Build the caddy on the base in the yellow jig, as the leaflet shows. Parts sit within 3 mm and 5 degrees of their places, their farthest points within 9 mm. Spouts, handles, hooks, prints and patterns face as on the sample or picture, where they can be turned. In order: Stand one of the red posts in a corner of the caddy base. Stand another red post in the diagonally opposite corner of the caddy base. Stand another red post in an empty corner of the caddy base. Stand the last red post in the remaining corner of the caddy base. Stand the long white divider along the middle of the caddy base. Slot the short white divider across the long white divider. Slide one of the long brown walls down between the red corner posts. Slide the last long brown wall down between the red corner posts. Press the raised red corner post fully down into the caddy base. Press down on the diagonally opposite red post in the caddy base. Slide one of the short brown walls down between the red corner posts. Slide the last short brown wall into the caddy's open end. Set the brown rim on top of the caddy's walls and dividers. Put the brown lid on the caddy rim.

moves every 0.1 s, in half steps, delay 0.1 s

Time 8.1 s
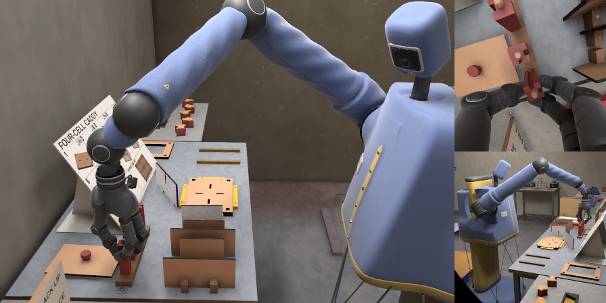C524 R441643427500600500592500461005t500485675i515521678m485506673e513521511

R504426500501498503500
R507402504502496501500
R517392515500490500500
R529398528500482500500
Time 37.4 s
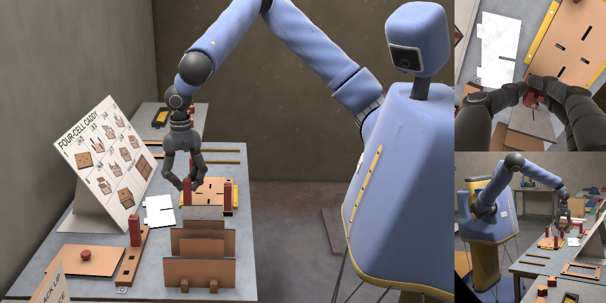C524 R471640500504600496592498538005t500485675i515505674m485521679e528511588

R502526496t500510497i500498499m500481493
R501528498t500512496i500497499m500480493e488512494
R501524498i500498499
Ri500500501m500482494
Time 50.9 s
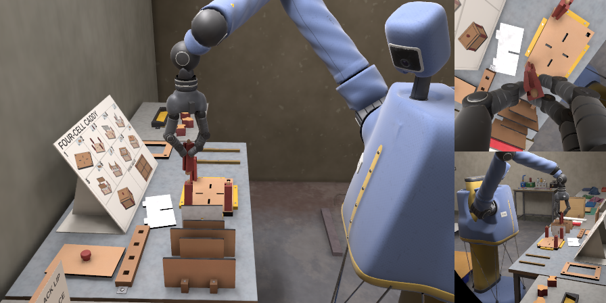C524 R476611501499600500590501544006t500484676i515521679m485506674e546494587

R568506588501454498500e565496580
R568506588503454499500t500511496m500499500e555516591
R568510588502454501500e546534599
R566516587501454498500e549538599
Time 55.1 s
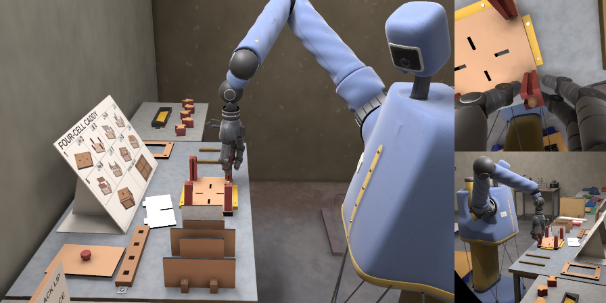C524 R505646542501600501538499593026t500475676i515527678m485520677e556517629

R501496498i500497500m500503501
hold
R501494498
R502492496
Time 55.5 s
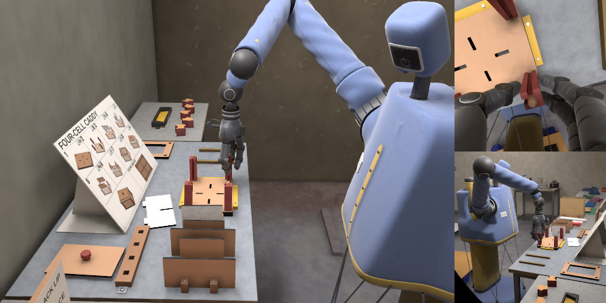C524 R505646542501600501538499593026t500475676i515524678m485523678e556516629

R502484496
R501472498
R501454498
R502440496
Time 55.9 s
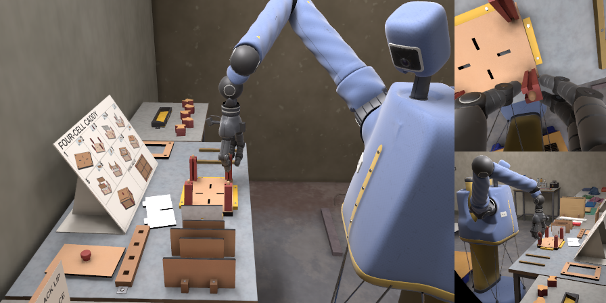C524 R505642542501600501538499593026t500475676i515524678m485524678e558515629

R502438496t500508500i500495500m500492500e530474497
R501448498t500510500m500490500e527476496
R496462498i500495500m500495500e517488497
R494478499i500495500m500495500
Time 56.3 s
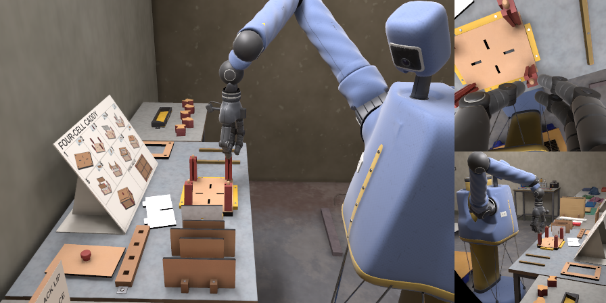C524 R505630542501600501538499593014t500482676i515520678m485517678e564510628

R494488499499498502500t500502500i500495500
R492494498i500499500m500498500
R495496497499500502500t500506498i500496498m500495498
R499500497t500502499i500498499m500498499
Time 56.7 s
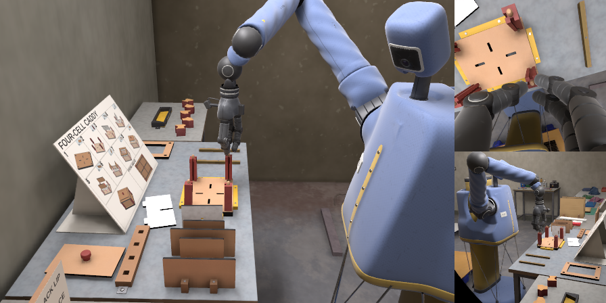C524 R503628542500600500537500593008t500485676i515516678m485514678e566509628

R502504496t500505498i500495498m500495498
R502508496t500506497i500493498m500494498
R501510498t500505498i500495499m500495499
R503512499t500495503i500502502m500504502
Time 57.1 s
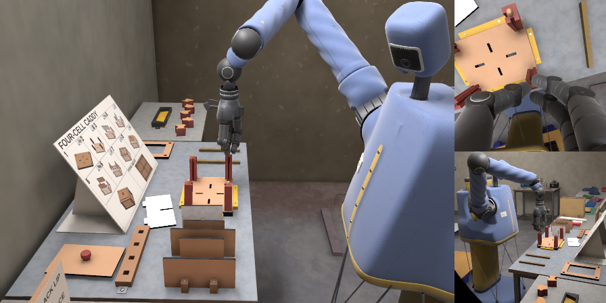C524 R503630542500600500537500593000t500491674i515510676m485509676e565510629

R503514499t500493503
R503514499m500505502
R503514499
R503520499m500504502
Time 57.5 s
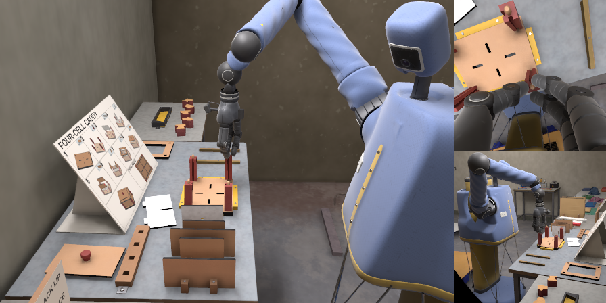C524 R503632542500600500537500593002t500486676i515510677m485510676e564511629

R503526499i500505502m500506502
R504528500i500507504m500508504
R504526500i500509505m500510505
Ri500510505m500511505
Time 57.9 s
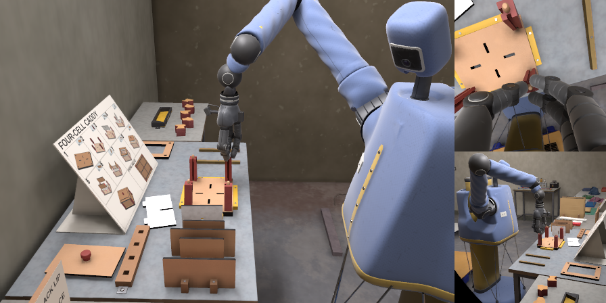C524 R503634542500600500537500593001t500485676i515508675m485508675e562513629

Rt500500501i500511506m500512506
Ri500512506m500513506
Ri500512506m500514506
Ri500512506m500513506
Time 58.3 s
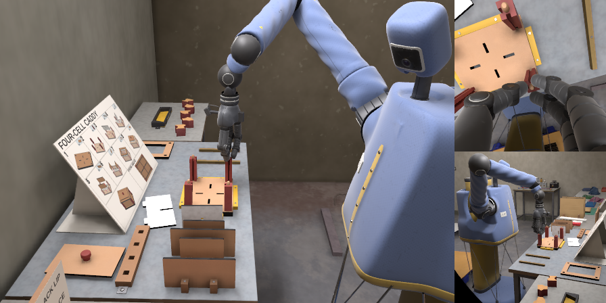C524 R503634543499600500537500593003t500485677i515511677m485510676e562513629

Ri500512506m500513506
R503516499m500514506
R502512496t500500499i500512505e495504502
R501508494i500512505e496500498
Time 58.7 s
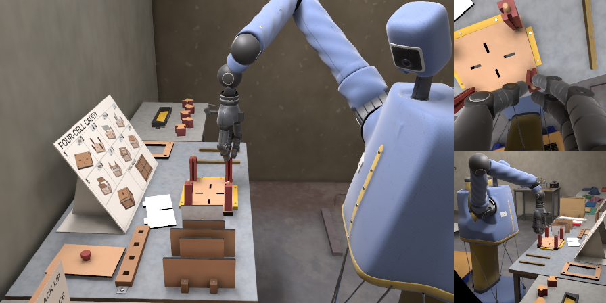C524 R503634542500600500537500593005t500485677i515512678m485512678e562512629

R499502493
R501494494m500511504
R502474496i500507502
R504458497i500503500m500504501
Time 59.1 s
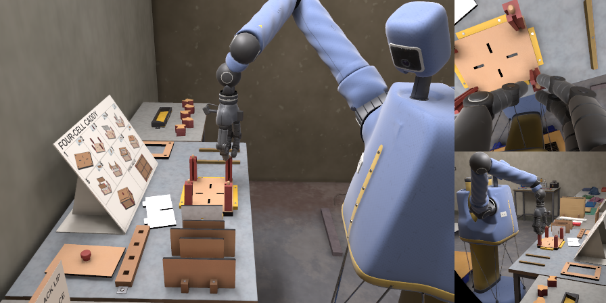C524 R503632541500600500537500593014t500485676i515522682m485522682e562511627

R504452497i500494497m500494497
R502464496i500491496m500490496
R499480497i500492497m500491496
R501494498m500494498
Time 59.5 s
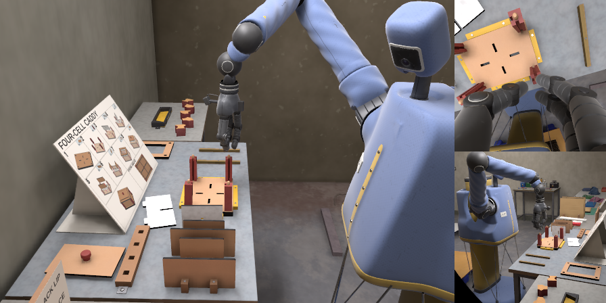C524 R503624541500600500537500593009t500485676i515517679m485518680e566508628

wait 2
Ri500499500
hold
Rt500491503i500508502m500509502
Rt500461507i500539506m500539506
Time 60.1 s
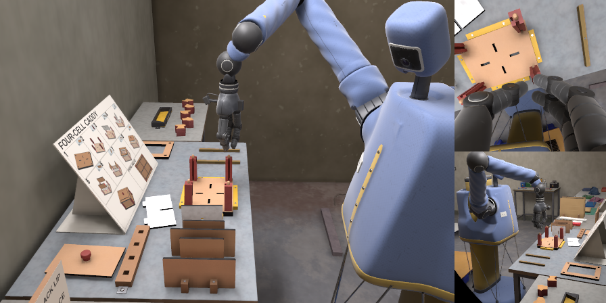C524 R503624541500600500537500593006t500485676i515514678m485514678e566508628

Rt500430500i500572499m500572499
Rt500413482i500583487m500583487
Rt500434477i500564481m500564482
Rt500459477i500539482m500539482
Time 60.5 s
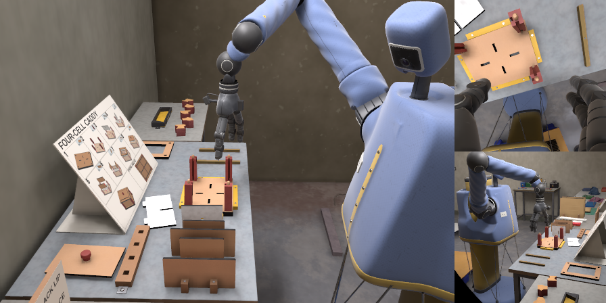C524 R503624541500600500537500593152t500408674i515587678m485587677e566508628

Ri500522486m500522486
Rt500493495
Rm500507495
Rt500498498i500503498
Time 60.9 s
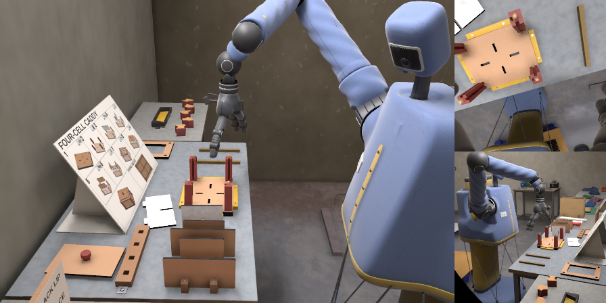C524 R503624541500600500537500593152t500382658i515617661m485617661e566508628

Rt500504503i500498501m500498501
R496498494500508500500t500512510i500489507m500488508
R490498488500518500500t500513511i500487509m500487509e489498490
R480498478500532500500t500512510i500488508m500488508e478498482
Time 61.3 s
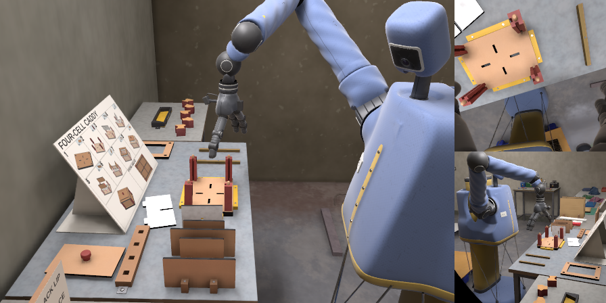C524 R502624540500600500541500591152t500388663i515612664m485612664e566508627

R468498470500546500500t500505504m500492505e467502477
R463500466500556500500t500506504i500494504m500493504e460506473
R462500465500560500500t500503502i500499501m500498501e460506473
R462498465500560500500t500508504i500495502m500495502
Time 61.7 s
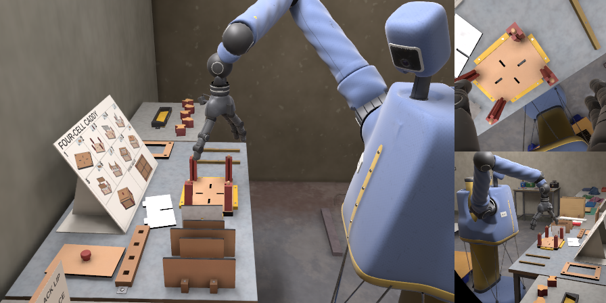C524 R495625535500600500570500571152t500397670i515602671m485601671e559507622

R461498467500558500500t500501500i500501500m500501499
R462500465499558502500t500506503i500495503m500496502
R462500465499560502500t500510505i500491504m500492504e462510474
R462500465500560500500t500517507i500486506m500487506e462508469
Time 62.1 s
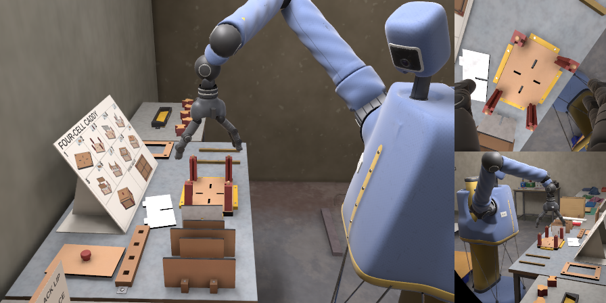C524 R487625527500600500594500534152t500402672i515600673m485599672e550509615

R462498465500558500500t500495498i500502499m500502500e462510469
R462498465500558500500
R462500465499558502500
R462500465501560503500
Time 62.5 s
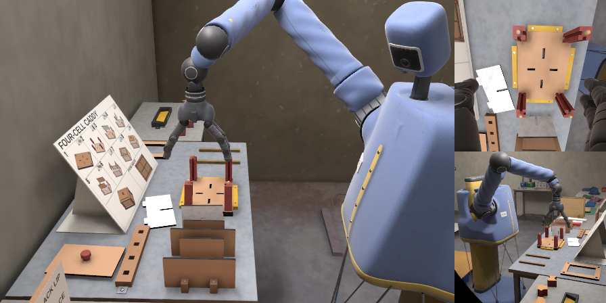C524 R478625520501600500600499490152t500402673i515597674m485598674e542510608

R461500467502560501500e463514470
R462498465500558500500e464512469
R462500465500558500500e465516471
R462500465499560502500e465520471
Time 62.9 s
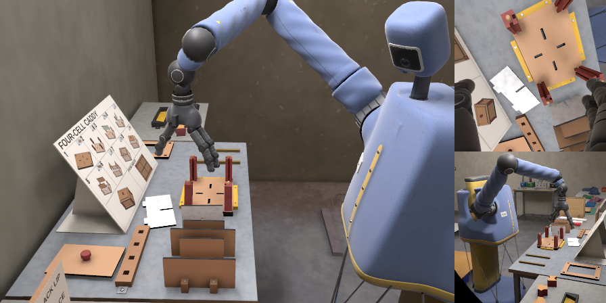C524 R469626513501600500586500448152t500399672i515599673m485599673e534513601

R461500467499560502500e465522471
R462498465499558502500e464520469
R462498465500558500500e475498456
R463510466500556500500e479496453
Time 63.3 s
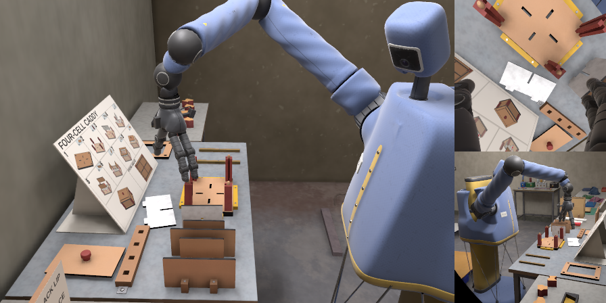C524 R461626506500600500555500417152t500399672i515599673m485599673e527516594

R467522468499554502500e472514463
R477544479499538502500
R488562492499516502500
R499572497
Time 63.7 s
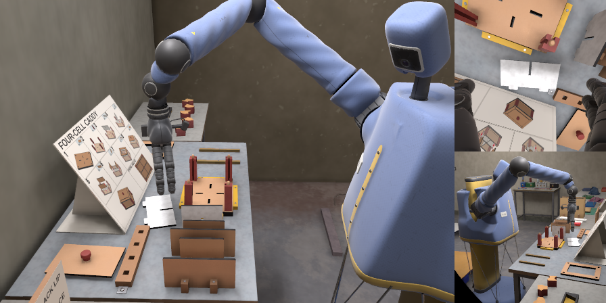C524 R454633501500600500525500403152t500399672i515599673m485599673e521518586

R504574497502500501500
R504562497e475536501
R502548496e483526503
R504528497
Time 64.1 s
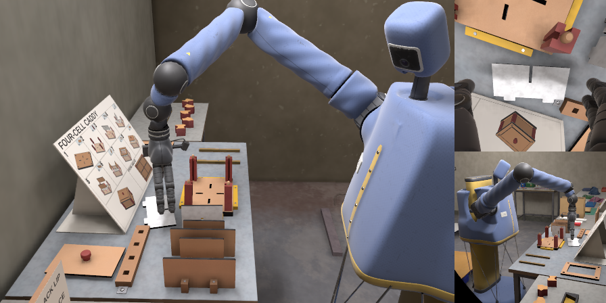C524 R454648501500600501525501403152t500399672i515599673m485599673e515527587

R504510497
R501500498
hold
hold
R503512499
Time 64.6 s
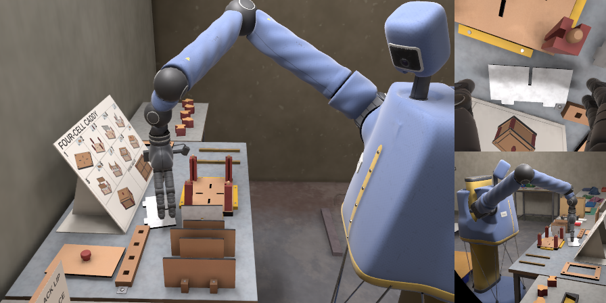C524 R454651501500600500525500403152t500399672i515599673m485599673e514529587

R503526499
R503532499
R503530499
R504524497
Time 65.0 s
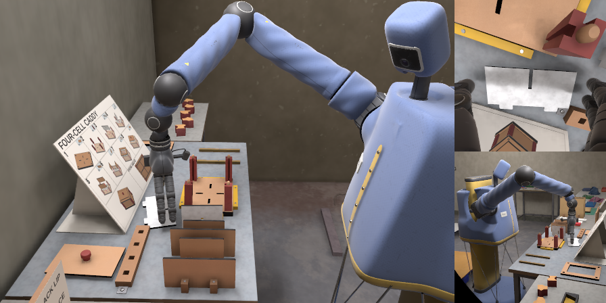C524 R454656501500600500525500403152t500399672i515599673m485599673e513532587

R504518497
R501508498
R501502498
hold
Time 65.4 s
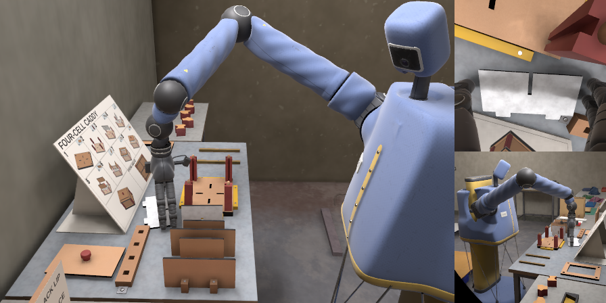C524 R454660501500600501525501403152t500399672i515599673m485599673e511535587

Rt500506504i500497502m500496503
Rm500495503
Rt500506503i500496502m500494503
Ri500496502m500496502
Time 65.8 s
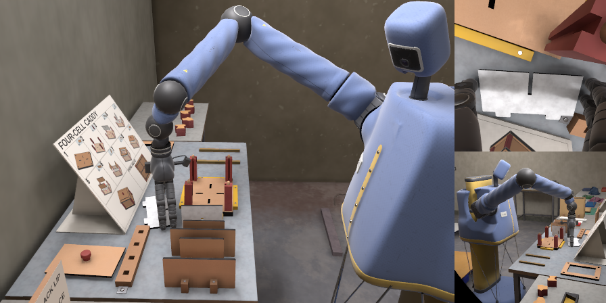C524 R454660501500600500525500403152t500404675i515597674m485596675e511535587

Ri500496502
hold
Rt500499499i500502499
Rt500502501i500501500m500497501
Rt500503501i500499500m500496501
Rt500505502i500497501m500495502
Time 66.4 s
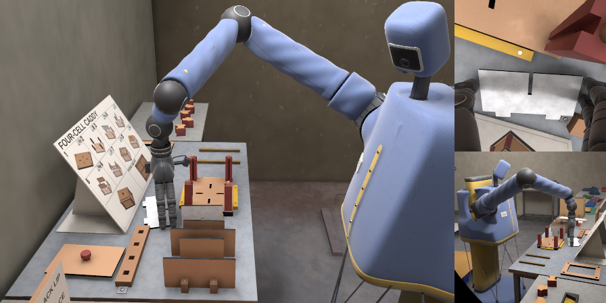C524 R454660501500600500525500403152t500406675i515595675m485593677e511535587

Ri500497502
Rt500507503i500495503m500492503
R503498499
R503498504500502500500t500505503i500496502m500494503
R502500510500506500500t500503502i500498501m500495502e503502508
R502502519500512500500t500502501m500496501e505504516
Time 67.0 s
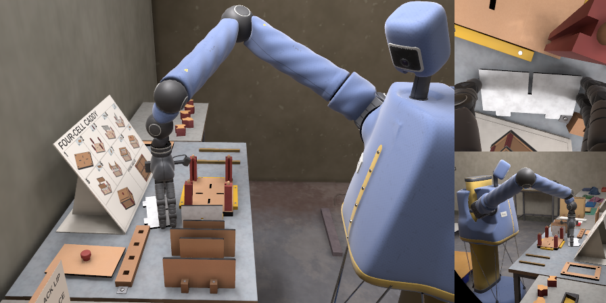C524 R455659501500600500524500403152t500409677i515592677m485591677e511534588

R503502529500514500500i500499500m500497501e507508526
R504502540500518500500t500501500e511512537
R503502547500520500500e512512542
R503502551500520500500e514512543
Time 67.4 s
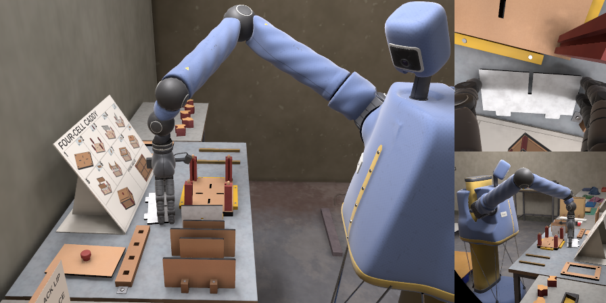C524 R455659507500600500515500401152t500408677i515592677m485591677e514534593

R502502555500518500500i500500501e518510545
R502502557500516500500
R502502557501514498500
R503500560501512498500i500499500
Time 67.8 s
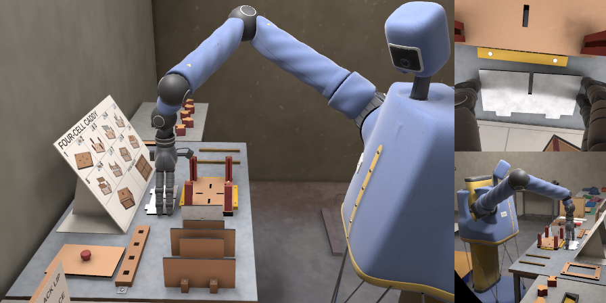C524 R455660519499600500502500400152t500408676i515593677m485591677e518536602

R503502560500510500500m500497501
R504502558500510500500e522506540
R505500556500508500500
R507500557502506501500
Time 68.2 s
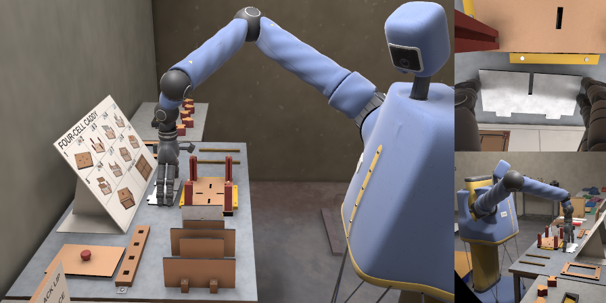C524 R455660531500600499494499400152t500408676i515593677m485591677e523537611

R508502560503504499500
R508500560501504498500m500497501
R508500560500504500500e527506536
R510500561502504501500
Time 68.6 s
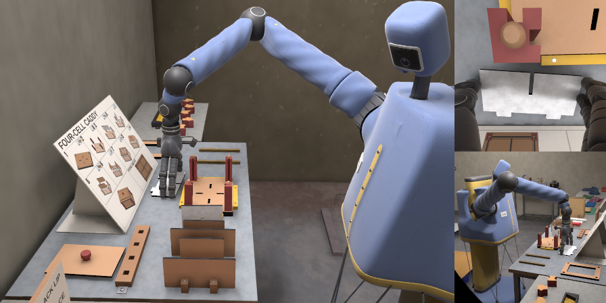C524 R456660544500600499490499400152t500408676i515593677m485591677e528538620

R510500559
R510502559
R510500559
R511500557e528504530
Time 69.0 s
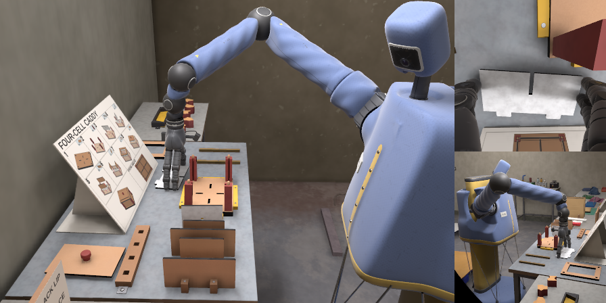C524 R457660556499600499489499401152t500408676i515593677m485591677e535539628

R512502556503496499500e527502527
R511500548503494499500e523504525
R511502541501494498500e520506522
R509502527500494500500
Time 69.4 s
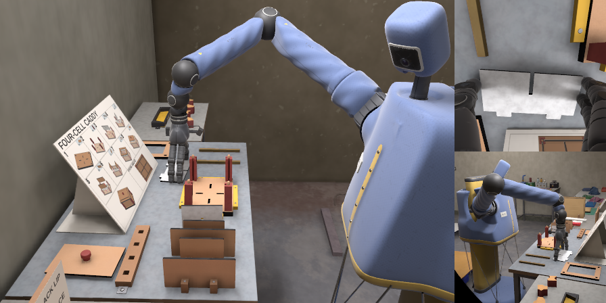C524 R459659568500600500491500400152t500408676i515593677m485592677e541539634

R508500515502496501500
hold
hold
R503500499
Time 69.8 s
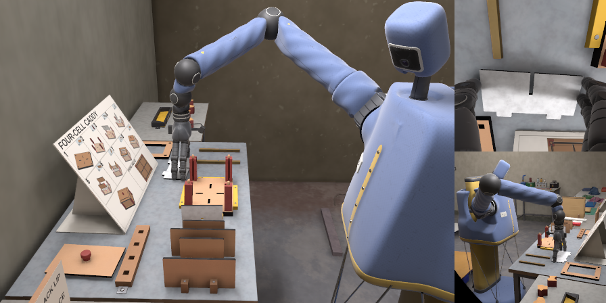C524 R461660572499600499494499400152t500408676i515593677m485592677e544539636

hold
hold
R505500503503498499500
R508500506503496499500
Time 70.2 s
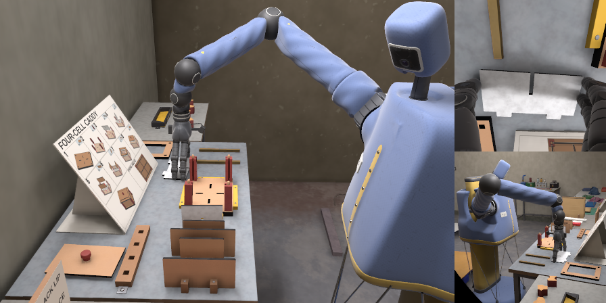C524 R461660573500600499494499400152t500408676i515593677m485592677e544539636

R512500513500492500500
R513500513500486500500
R513500513503482499500
R513500509503478499500
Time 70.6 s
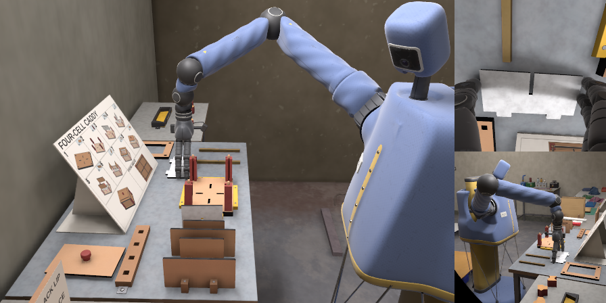C524 R463660575500600499502499400152t500408676i515593677m485592677e547539638

R513500505502474501500
R513500505502472501500
R513500502502472501500e503494499
R509500500503474499500
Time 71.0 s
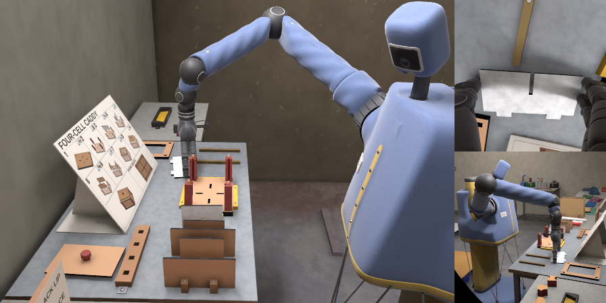C524 R465660577500600499520499402152t500408676i515593677m485592677e549539640

R508500497503474499500
R507500499502472501500
R506500501502470501500
R504500500502468501500e497514505
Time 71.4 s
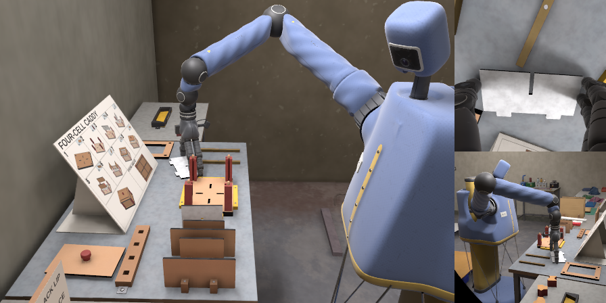C524 R466659577500600499539500408152t500408676i515593677m485592677e550537640

R503500499502468501500e495526511
R501500498502466501500
R501500498502464501500
R504500497503462499500
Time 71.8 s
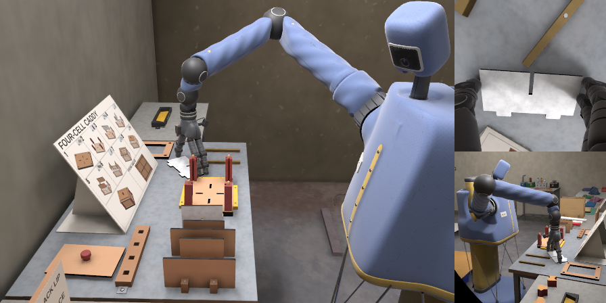C524 R466659577500600499560500420152t500408676i515593677m485591677e550540641

R504500497502462501500
R504500496502464501500
R507500495502466501500
R508500493502468501500
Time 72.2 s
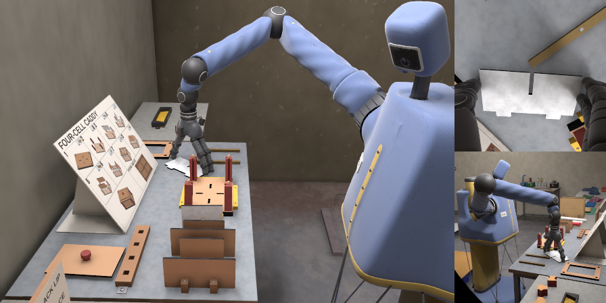C524 R467659577500600499579499439152t500408676i515593677m485591677e550539640

R509500491502466501500
R509500491501468503500e502494496
R508500493501474503500
R507500495502482501500
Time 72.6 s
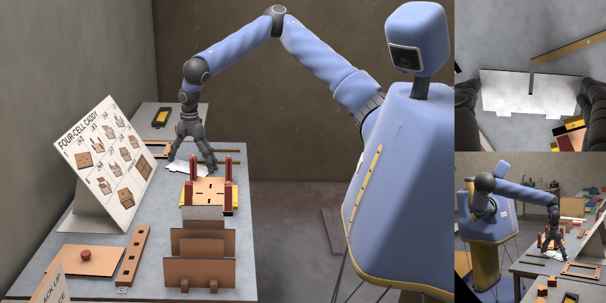C524 R468659575500600499591500459152t500408676i515593677m485591677e550537640

hold
hold
hold
R504500496501494503500
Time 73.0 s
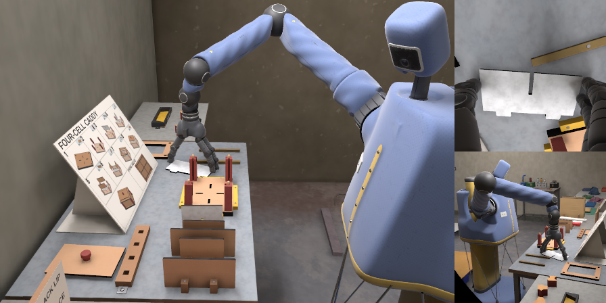C524 R469659575500600500593499464152t500408676i515593677m485591677e550536639

R507500495501486503500
R515500492502476501500e501518512
R522500488502470501500e503530521
R535502489500466500500
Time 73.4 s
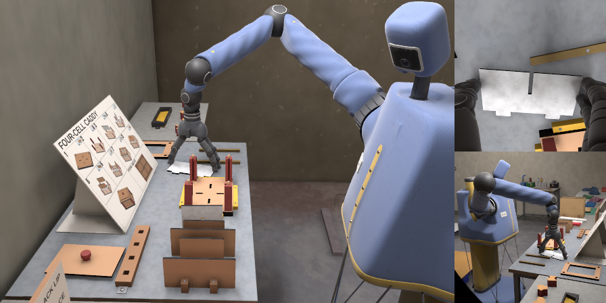C524 R471659574500600500597500476152t500408676i515593677m485591677e551537640

R547502488500464500500
R557500489502472501500
R563500491502484501500
R564500497
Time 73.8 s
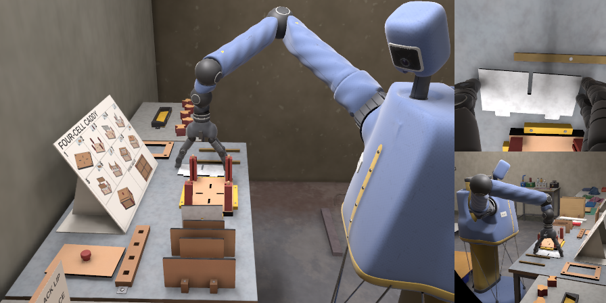C524 R481659572500600500600500497152t500407676i515593677m485591677e554539644

R566500498500498500500e539508529
R569500497e540506527
R570500495e539508529
R567500496e538512531
